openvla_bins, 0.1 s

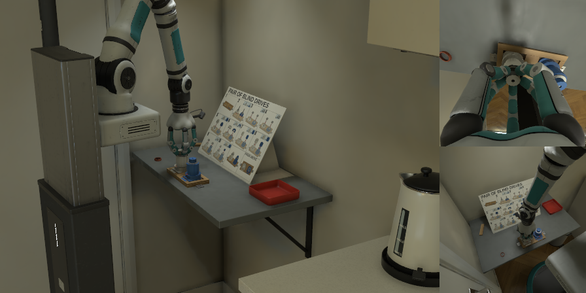R -142 13 2218, 1 95 31, -27 30 -92, 26, tips 0 -20 147, 20 -6 147, 13 17 146, -12 17 147, -19 -6 147. Base. Camera 792, -1 -95 -31

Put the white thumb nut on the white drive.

128 128 128 128 128 128 56 128 125 128 130 127 128 129 129 128 127 129 128 125 127 128 128 128 128
